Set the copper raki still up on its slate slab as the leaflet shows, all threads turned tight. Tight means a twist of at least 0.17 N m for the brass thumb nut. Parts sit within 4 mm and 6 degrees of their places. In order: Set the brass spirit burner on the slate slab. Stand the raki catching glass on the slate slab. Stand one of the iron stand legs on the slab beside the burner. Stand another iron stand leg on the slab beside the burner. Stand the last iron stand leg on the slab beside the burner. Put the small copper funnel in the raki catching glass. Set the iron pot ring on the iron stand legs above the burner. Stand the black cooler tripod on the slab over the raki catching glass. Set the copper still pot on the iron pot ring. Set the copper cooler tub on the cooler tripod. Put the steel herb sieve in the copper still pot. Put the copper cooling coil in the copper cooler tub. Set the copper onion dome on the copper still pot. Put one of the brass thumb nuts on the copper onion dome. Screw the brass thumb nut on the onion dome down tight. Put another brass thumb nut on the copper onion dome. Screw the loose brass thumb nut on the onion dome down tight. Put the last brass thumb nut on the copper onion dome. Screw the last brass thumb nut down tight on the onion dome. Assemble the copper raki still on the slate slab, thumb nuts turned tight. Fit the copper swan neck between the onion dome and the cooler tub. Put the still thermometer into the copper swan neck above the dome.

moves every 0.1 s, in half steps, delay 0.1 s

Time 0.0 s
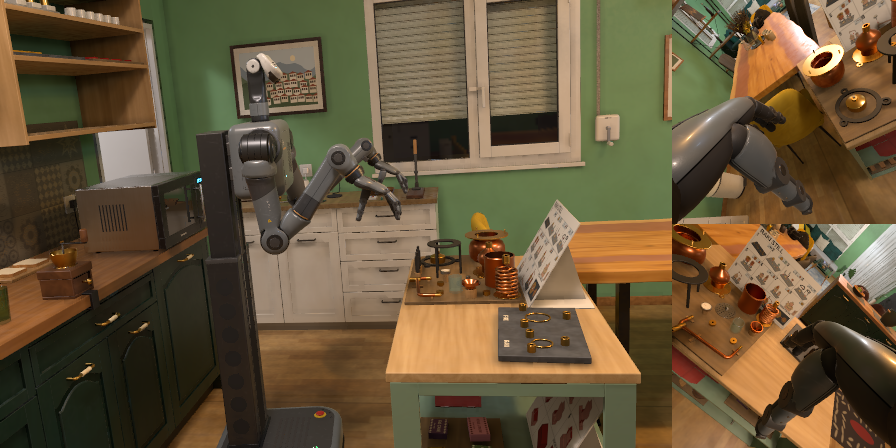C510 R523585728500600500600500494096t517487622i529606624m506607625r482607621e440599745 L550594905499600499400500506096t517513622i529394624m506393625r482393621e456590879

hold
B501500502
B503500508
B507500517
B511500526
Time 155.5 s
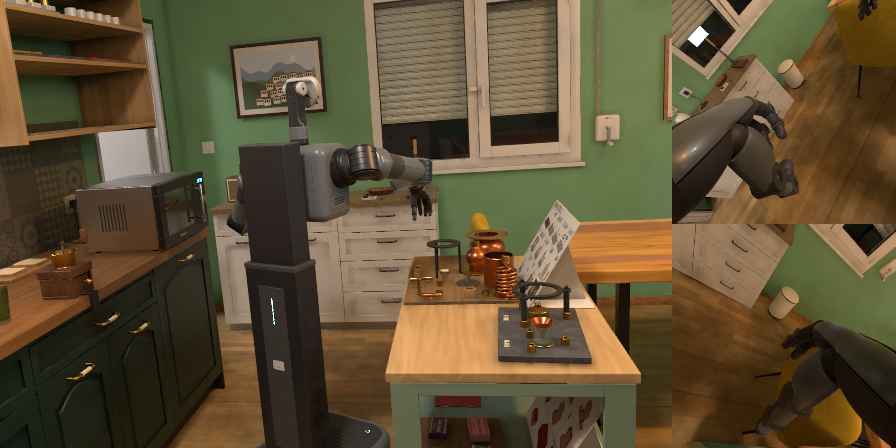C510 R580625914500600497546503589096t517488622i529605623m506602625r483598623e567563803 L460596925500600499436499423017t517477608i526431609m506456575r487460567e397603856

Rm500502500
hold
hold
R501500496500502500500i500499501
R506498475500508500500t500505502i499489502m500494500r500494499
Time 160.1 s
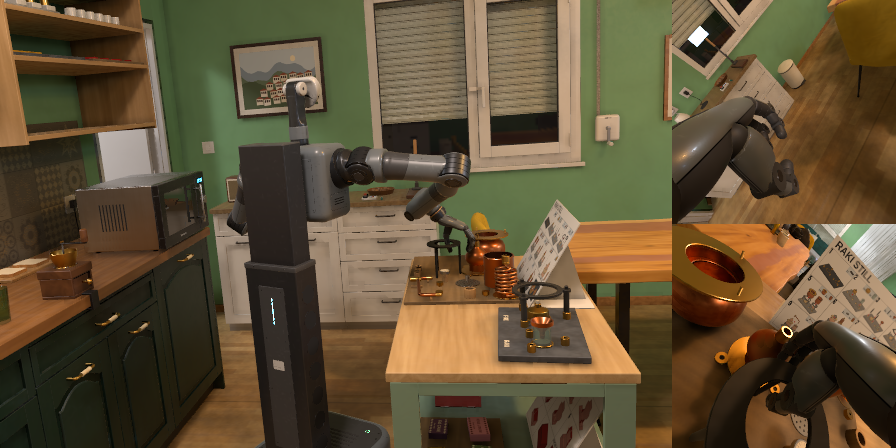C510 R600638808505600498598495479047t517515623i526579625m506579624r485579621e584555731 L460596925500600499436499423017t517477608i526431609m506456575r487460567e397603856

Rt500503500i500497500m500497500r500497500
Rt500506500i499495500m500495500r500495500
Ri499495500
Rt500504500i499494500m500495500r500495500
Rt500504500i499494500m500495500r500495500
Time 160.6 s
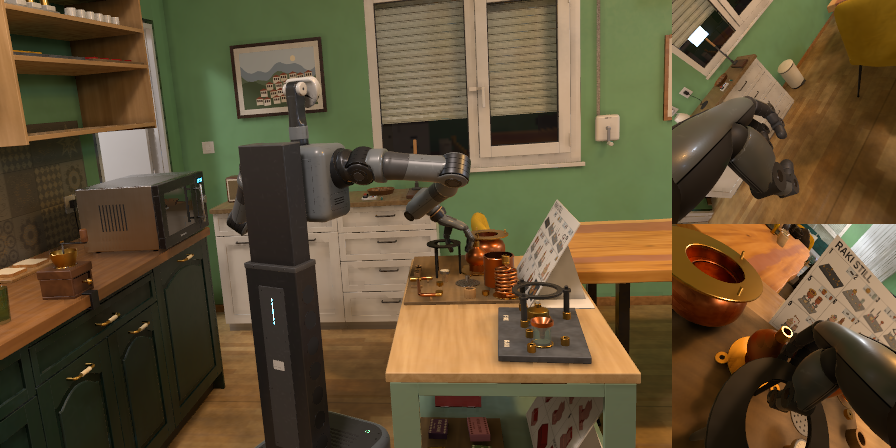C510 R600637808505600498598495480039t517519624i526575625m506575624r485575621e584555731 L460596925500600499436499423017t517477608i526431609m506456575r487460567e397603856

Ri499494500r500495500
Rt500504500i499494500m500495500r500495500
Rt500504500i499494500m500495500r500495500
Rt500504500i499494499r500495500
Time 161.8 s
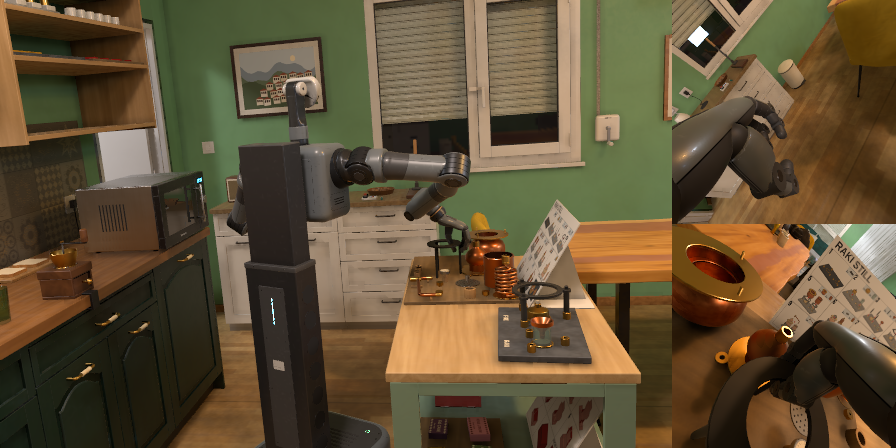C510 R600637808505600498598494480009t516530624i524554625m506557625r487557621e584555731 L460596925500600499436499423017t517477608i526431609m506456575r487460567e397603856

Rt502519494i499491496m500497498r501493500
Rt505535486i499483492m500494496
Rt507543478i498477488m500489494
Rt504529486i498481491
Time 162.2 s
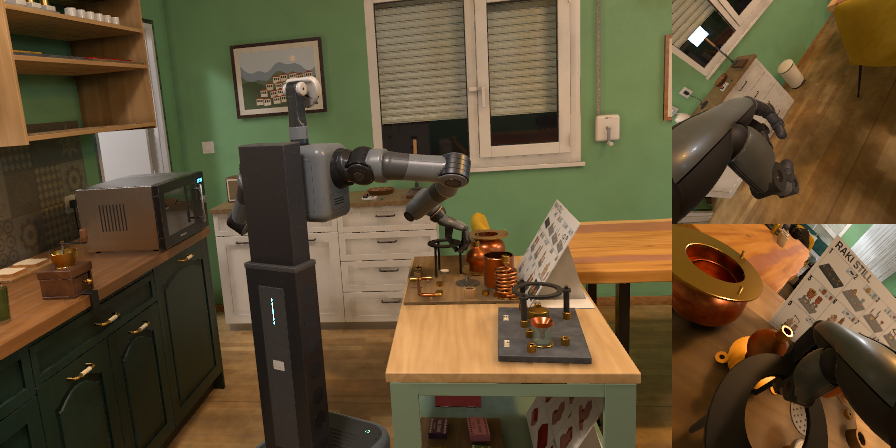C510 R600638808505600498598494480000t517539621i524551624m506557624r487550621e584555731 L460596925500600499436499423017t517477608i526431609m506456575r487460567e397603856

Rt503519492i499484492m500490495
hold
hold
hold
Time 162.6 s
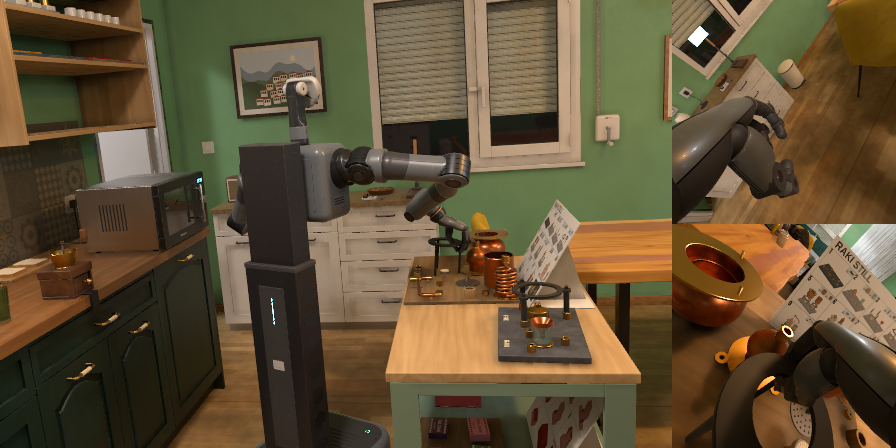C510 R601638808506600498598494480000t516540621i524550623m506556624r487549621e584555731 L460596925500600499436499423017t517477608i526431609m506456575r487460567e397603856

hold
R498494501
hold
hold
hold
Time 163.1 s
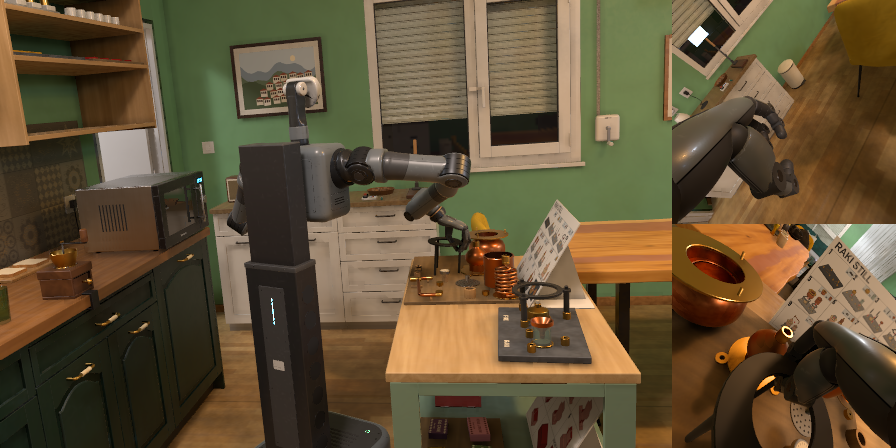C510 R600637808506600498598494480000t516540621i524550623m506556624r487549621e584555731 L460596925500600499436499423017t517477608i526431609m506456575r487460567e397603856

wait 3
R500482500
R500466500
R498460501i499485493m500490494
R497462499t504521491i499484493m500489494
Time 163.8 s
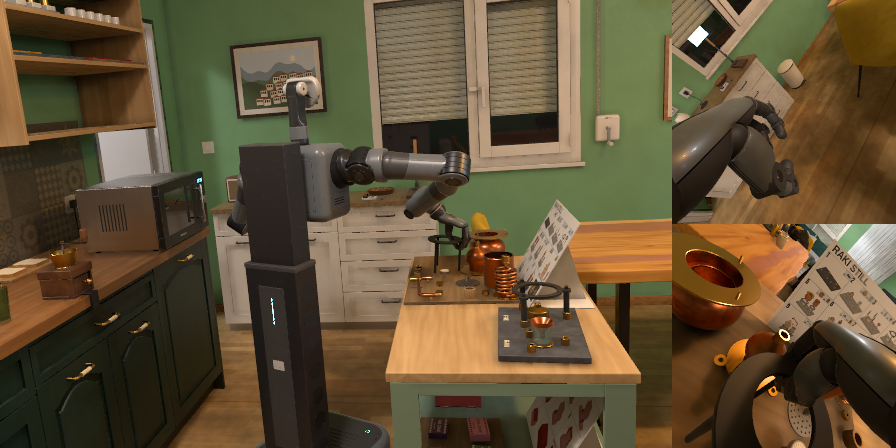C510 R601635808506600498598494480000t516540621i524550623m506556624r487549621e584553731 L460596925500600499436499423017t517477608i526431609m506456575r487460567e397603856

R499476498t505525488i499482491m500488493
R500490500t506528486i498480490m500487493
Rt506530485i498479489m500486493
hold
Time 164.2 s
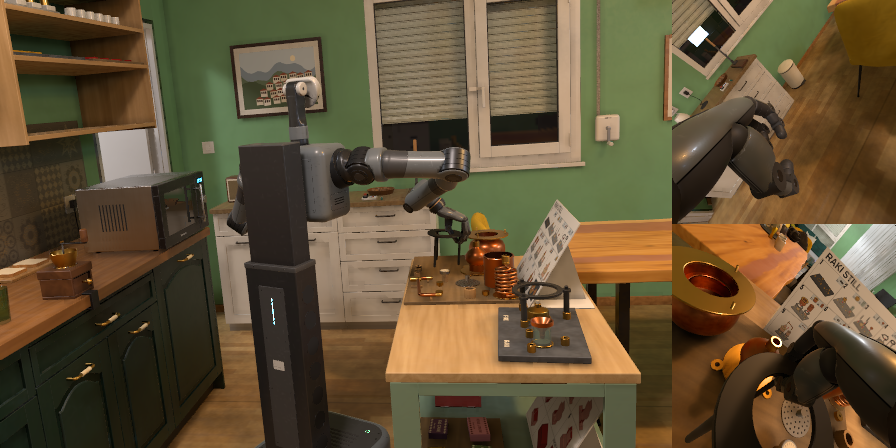C510 R600630808506600498598494479000t516540620i524550623m506555623r487549621e584550730 L460596925500600499436499423017t517477608i526431609m506456575r487460567e397603856

hold
R497496499501500502500
R499494498501502502500
R499484498501506502500
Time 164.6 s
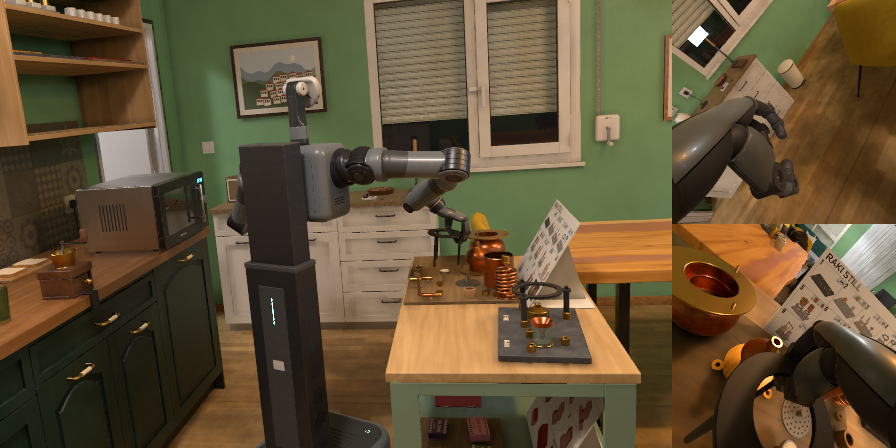C510 R601630808506600498598494479000t516541621i524550623m506555623r487549621e584551730 L460596925500600499436499423017t517477608i526431609m506456575r487460567e397603856

R500472500501514502500
R501454496499524503500e504484511 Le500500500
R501440491498532501500e504476511
R503434484499536498500
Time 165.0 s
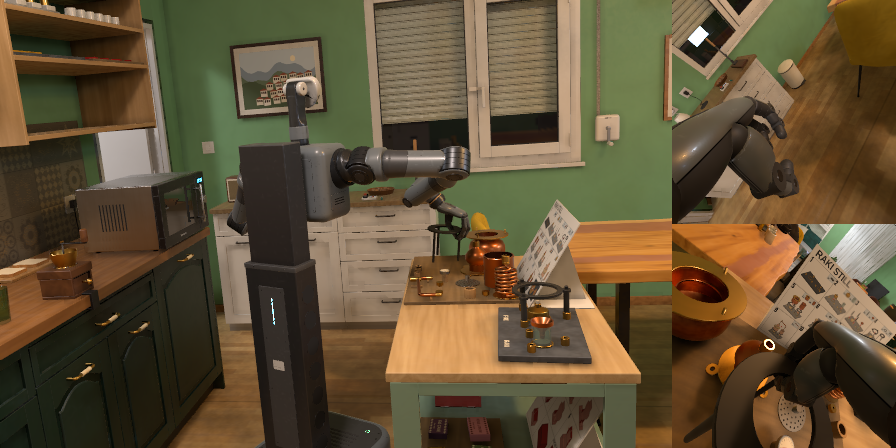C510 R601624807505600497595495469000t516541621i524550623m506555623r487549621e584549731 L460596925500600499436499423017t517477608i526431609m506456575r487460567e397603856

R503436478498536501500
R504442471498536501500
R508446465498538501500
R510452458498538501500
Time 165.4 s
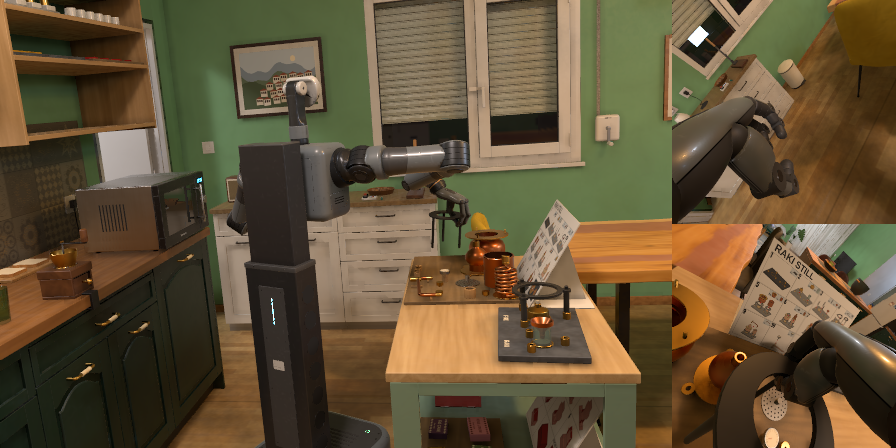C510 R601611803505600495584493446000t516541621i524550623m506555623r487549621e585544731 L460596925500600499436499423017t517477608i526431609m506456575r487460567e397603855

R512456451498538501500t506529486m500486492
R512462445498538501500
R513468438498538501500
R517472430498538501500
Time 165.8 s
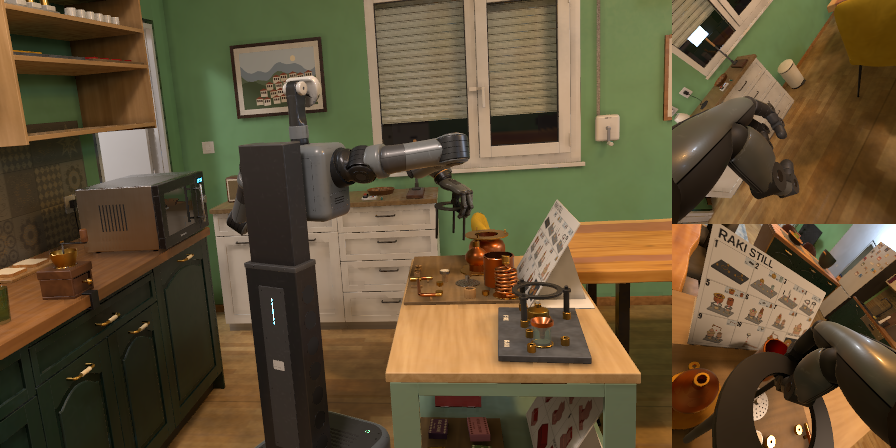C510 R604602793503600492565492424000t516540621i524550623m506555623r487549621e583537727 L460596925500600499436499423017t517477608i526431609m506456575r487460567e397603855

R519478423498538501500
R518482417498536501500
R520488410498536501500
R522492403500538500500
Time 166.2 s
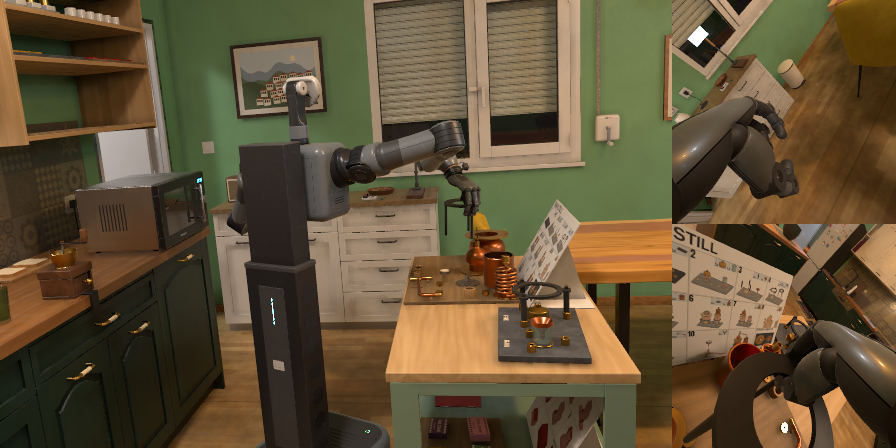C510 R607598776501599490541490409000t516540621i524550623m506555623r487549621e577527720 L460596925500600499436499423017t517477608i526431609m506456575r487460567e397603855

R522498398500538500500
R524500397498536501500
R524500396498536501500e462468478
R521500394498534501500
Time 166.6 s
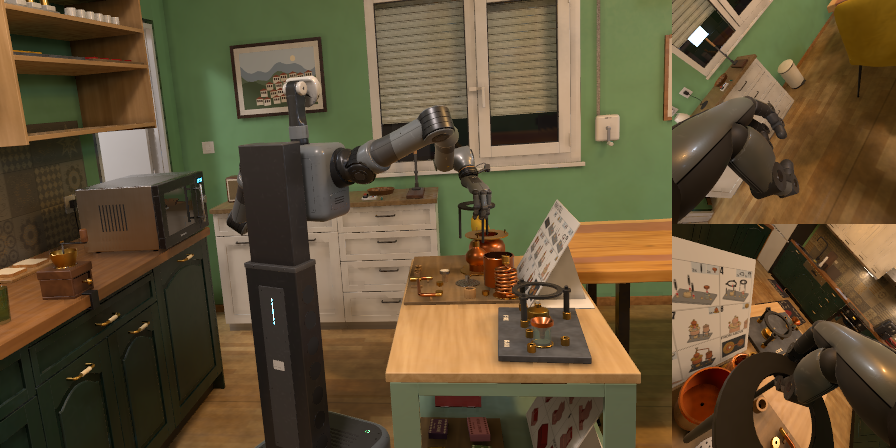C510 R612598754499599489515489402000t516540621i524550623m506555623r487549621e568517713 L460596925500600499436499423017t517477608i526431609m506456575r487460567e397603855

R519500395500534500500
R517500394500532500500
R514502393498530501500
R510502392498528501500t505528486m500486491
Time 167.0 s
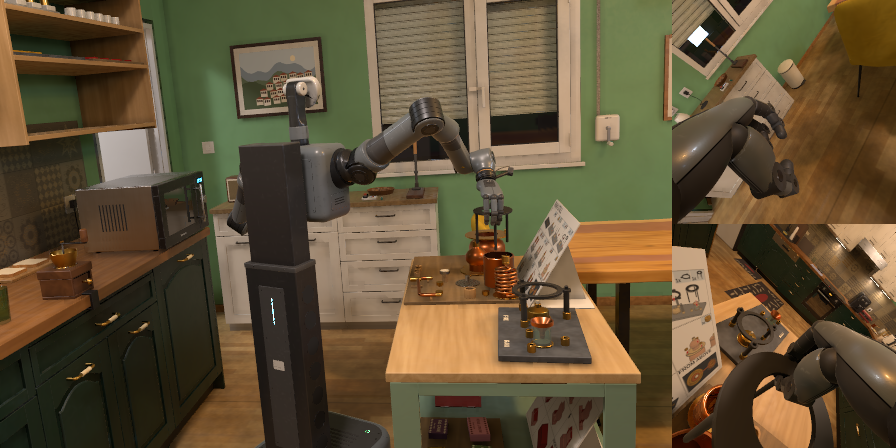C510 R616599734496599489492488401000t517540621i524550623m506555623r487549621e561511710 L460596925500600499436499423017t517477608i526431609m506456575r487460567e397603856

R508500393500526500500
R503500392499524498500
R499500392499522498500
R497500393500522500500
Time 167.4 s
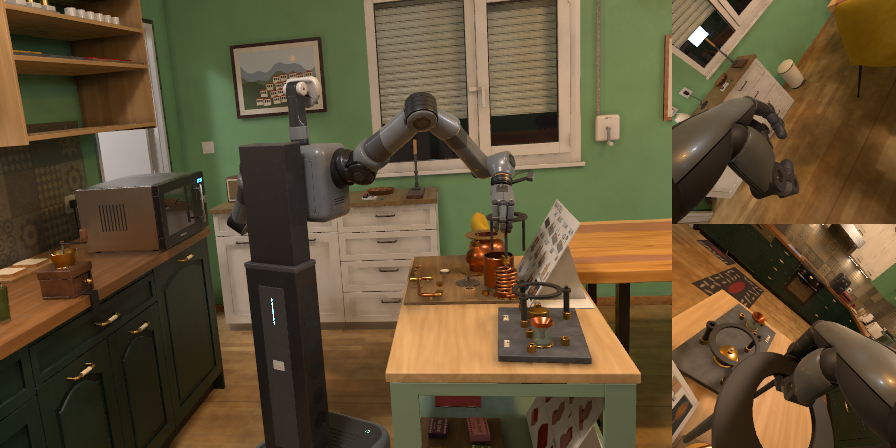C510 R618600708493599489470487406000t516540621i524550623m506554623r487549621e557507709 L460596925500600499436499423017t517477608i526431609m506456575r487460567e397603856

R495500393500520500500
R492500392497516499500
R489500393499514498500
R487500394500514500500e495504493
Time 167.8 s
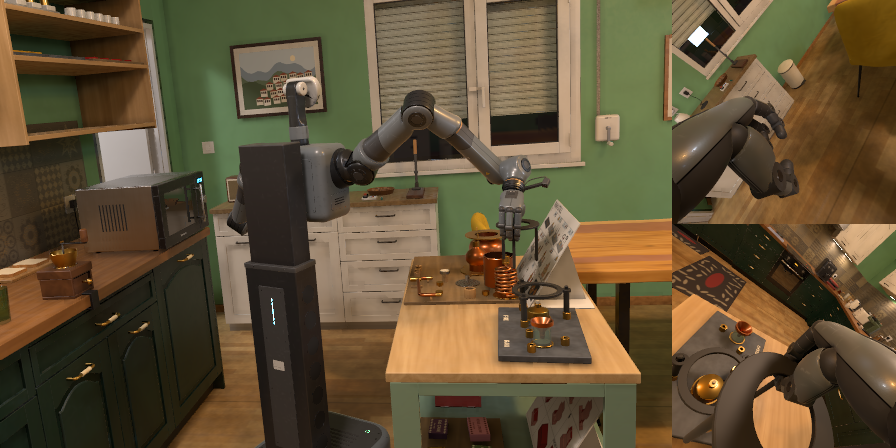C510 R617600684491599489456486411000t516540621i524550623m506554623r487549621e556506709 L460596925500600499436499423017t517477608i526431609m506456575r487460567e397603856

R485500395500514500500
R485502395499514498500
R484502393499514498500
R486504392500514500500
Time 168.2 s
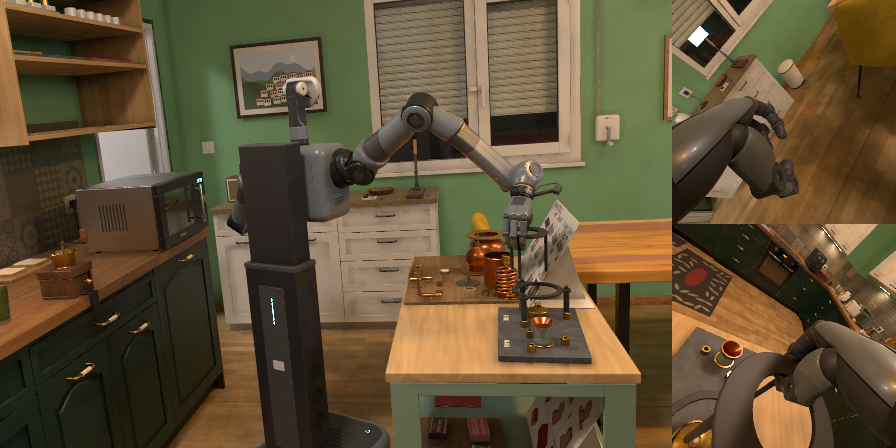C510 R613601661490599489447486416000t516540621i524550623m506554623r487549621e557508708 L460596925500600499436499423017t517477608i526431609m506456575r487460567e397603856

R484508393500514500500
R485514395500514500500
R484520397499512498500
R485530406499512498500
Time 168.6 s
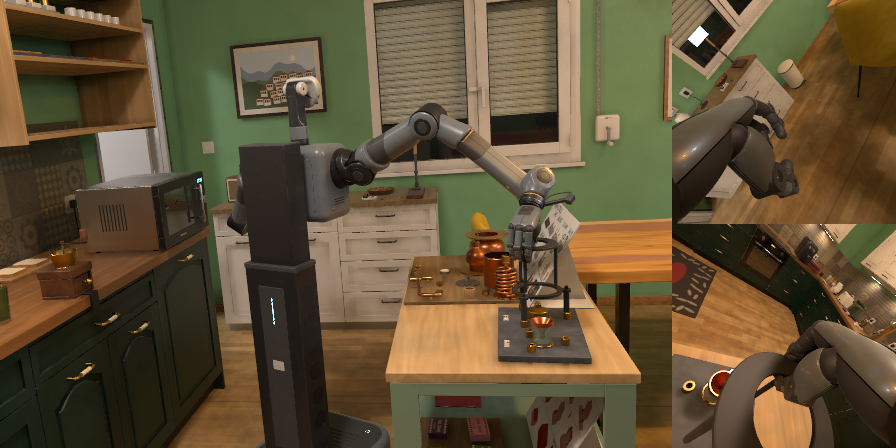C510 R610603638488599490439485422000t516540621i524550623m506554623r487549621e564517708 L460596925500600499436499423017t517477608i526431609m506456575r487460567e397603856

R485536414500512500500
R494558443t505527487m500485491
R500584472497502499500e515610499
R497588491e498584490 Le500500500
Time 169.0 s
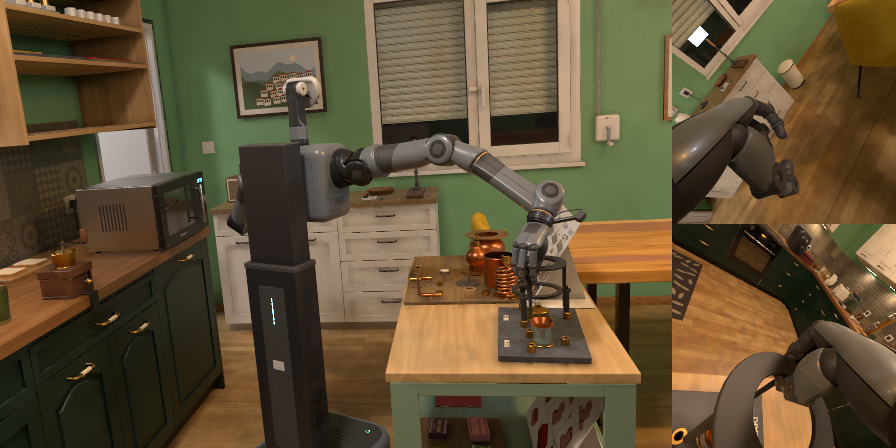C510 R608610621488599491433485427000t516540621i524550623m506554623r487549621e574540710 L460596925500600499436499423017t517477608i526431609m506456575r487460567e397603856

R492566496e493560488
R496536499
R498512501
hold
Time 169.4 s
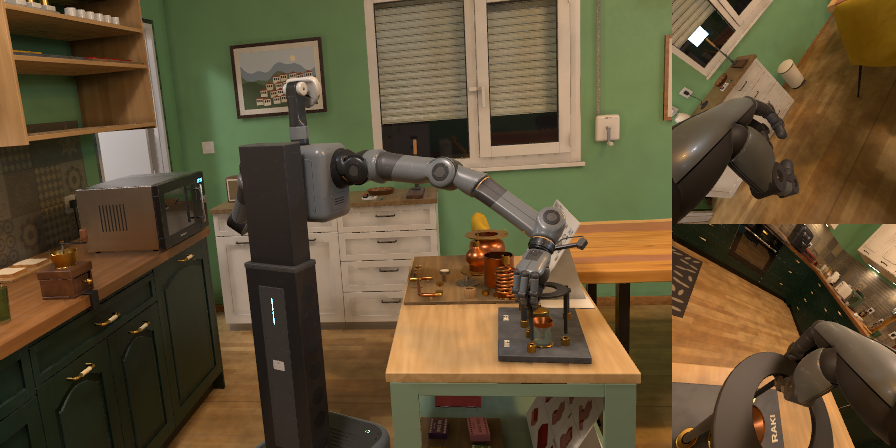C510 R607627619488599490433484427000t516540621i524550623m506554623r487549621e573555709 L460595924500600499436499423017t517477608i526431609m506456575r487460567e397603856

R501496502501500497500
hold
hold
R498496501
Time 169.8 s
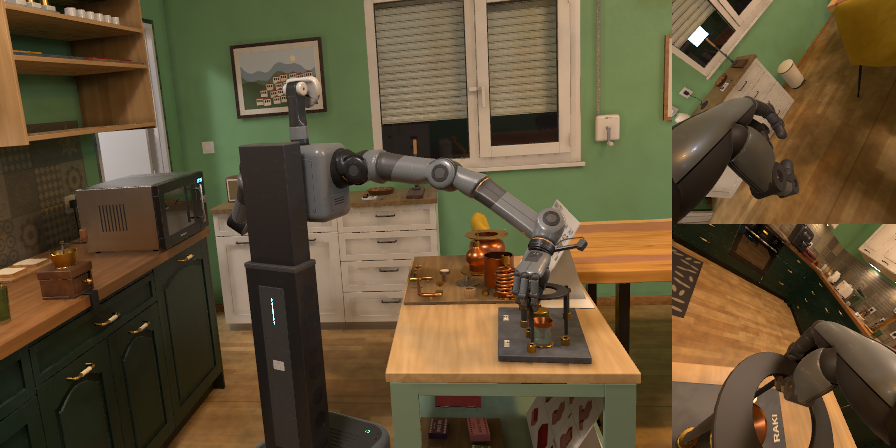C510 R608628619488599490433485427000t516540621i524550623m506554623r487549621e573555709 L460596925500600499436499423017t517477608i526431609m506456575r487460567e397603856

R498496501503500497500
hold
R496498501500500500500
R496502499501498502500
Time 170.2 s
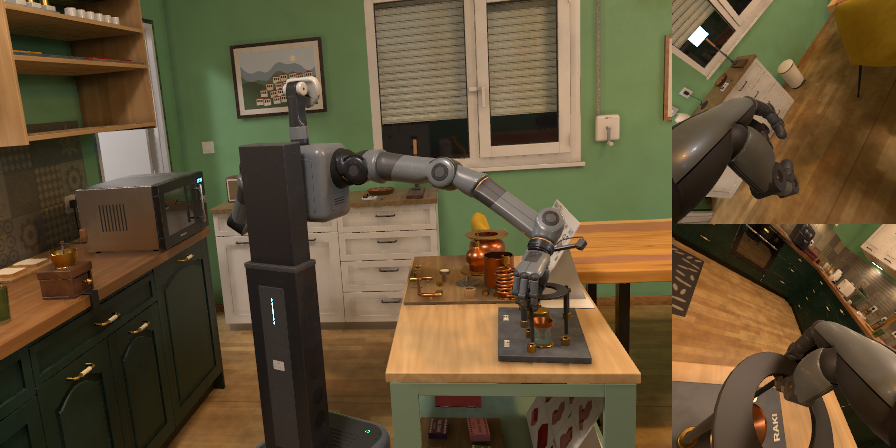C510 R608628619489599490433486427000t516540621i524550623m506554623r487549621e573554708 L460596925500600499436499423017t517477608i526431609m506456575r487460567e397603856

R498506501
R498506501e497502492
R498506501e497502492
R498504501e498504494
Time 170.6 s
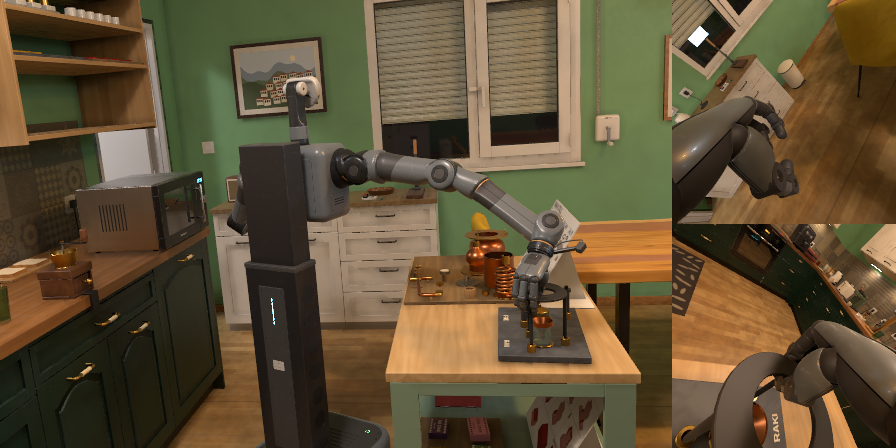C510 R607629619488599490434485426000t516540621i524550623m506554623r487549621e573555708 L460595925500600499436499423017t517477608i526431609m506456575r487460567e397603856

R498506501m500485490e498506494
R500508500e496508495
R500508500e499514496
R500504500e499508496
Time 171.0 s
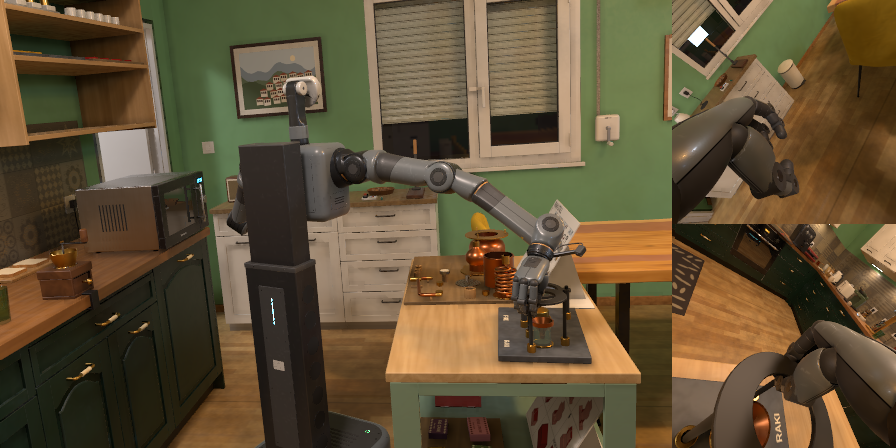C510 R607632619488599490434485427000t517540621i524549623m506554622r487549621e572557707 L460596925500600499436499423017t517477608i526431609m506456575r487460567e397603855

R501506502e497506497
R498508501e498510494
R498508501e497512497
R500504500e497508497
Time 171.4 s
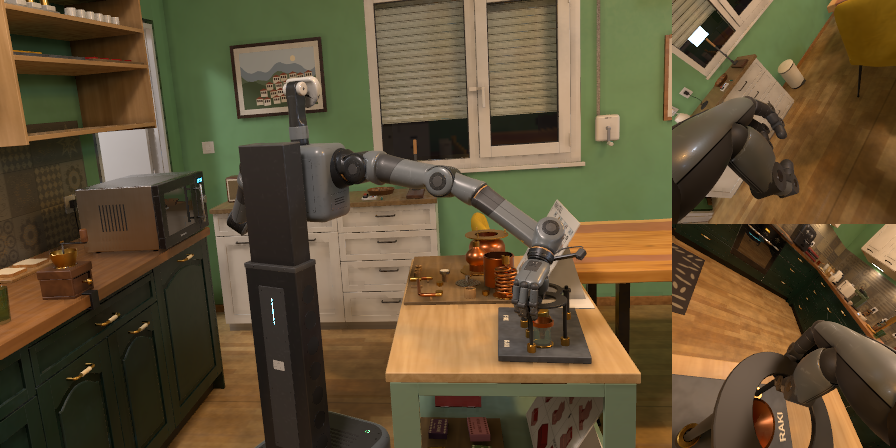C510 R607634619488599490434485427000t517540621i524549623m506554622r487549621e571560707 L460596925500600499436499423017t517477608i526431609m506456575r487460567e397603856

R501502502e499504498
R500496500
L500498500
hold
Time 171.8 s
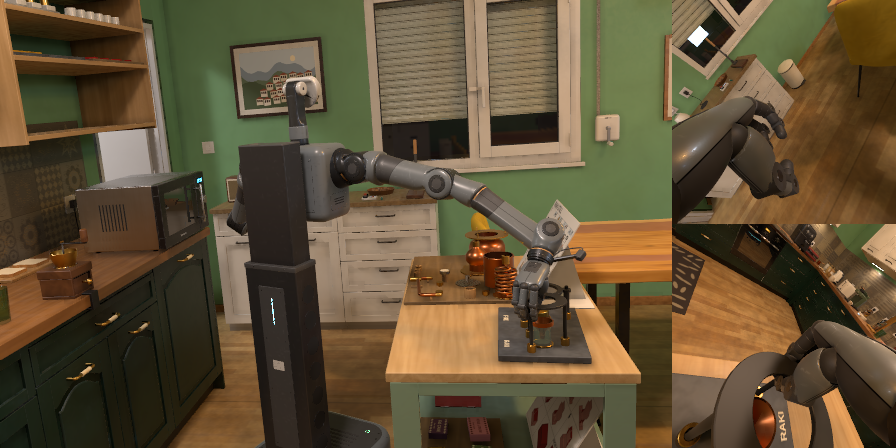C510 R607634619488599490434485426000t517540621i524549623m506554622r487549621e571561707 L460596925500600499436499423017t517477608i526431609m506456575r487460567e397603856

hold
Rt504526488
hold
Rt504525489i498481490m500486491
R498500501500500500500t502513496i499490496m500493496
Rt500500499i500500501m500500501
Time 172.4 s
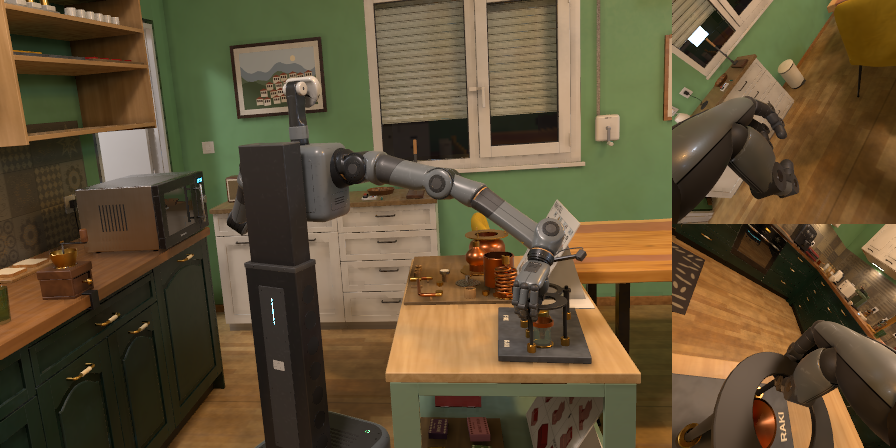C510 R607634619488599490434485426000t516540621i524549623m506554622r487549621e571561707 L460595925500600499436499423017t517477608i526431609m506456575r487460567e397603856

Rt500499500i500501500m500501500r500501500
Ri500501500m500501500r500502500
R501500502t501500500i500501499m500502499r500503500
Rt500499500i500503500m500503500r500504500
